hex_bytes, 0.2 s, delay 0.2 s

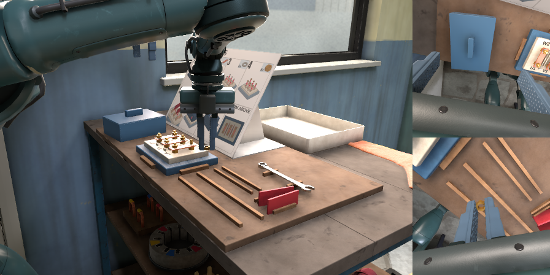R 2 247 715, 0 100 -1, 100 0 2, 12. L -190 90 1098, 0 100 0, 53 0 -85, 110. Base. Camera 355, 0 31 95, 100 0 0

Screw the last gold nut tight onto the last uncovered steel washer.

9F47BC8018037F566BEB5800800800800800800000800800800
